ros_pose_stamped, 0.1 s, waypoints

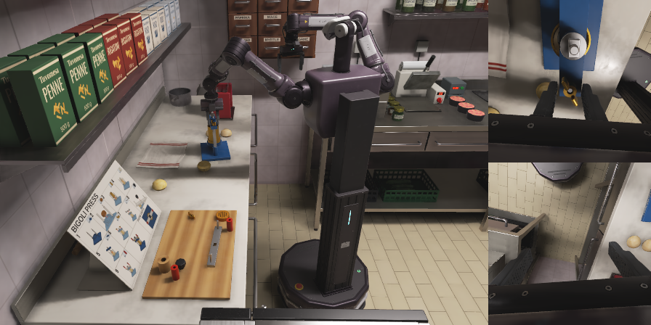R 439 74 430, 0 0 -100, 0 100 0, 110. L 374 518 215, 0 0 -100, -18 -98 1, 34. Base. Camera -1294 823 973, 83 -23 -51, -28 -96 -2
right_pose: {position: {x: 0.4391, y: 0.0738, z: 0.4301}, orientation: {x: 0.000, y: -1.000, z: 0.001, w: 0.001}}
right_gripper: {position: 0.1100}
left_pose: {position: {x: 0.3744, y: 0.5184, z: 0.2153}, orientation: {x: 0.996, y: -0.092, z: -0.002, w: 0.002}}
left_gripper: {position: 0.0344}
base: {forward: 0.0000, left: 0.0000, turn_left: 0.000}

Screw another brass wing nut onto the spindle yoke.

right_pose: {position: {x: 0.4390, y: 0.0738, z: 0.4302}, orientation: {x: 0.000, y: -1.000, z: 0.000, w: 0.000}}
left_pose: {position: {x: 0.3741, y: 0.5181, z: 0.2200}, orientation: {x: 0.996, y: -0.093, z: -0.001, w: 0.002}}
base: {forward: -0.0003, left: 0.0005, turn_left: 0.000}
